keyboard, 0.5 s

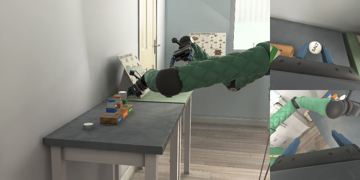R 252 182 1938, -26 49 -83, -79 39 48, 110. L -69 373 1909, -77 59 25, 31 0 95, 44. Camera 1188, 0 17 99, 100 1 0

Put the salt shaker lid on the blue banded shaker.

L> d7 r89 s75 x10
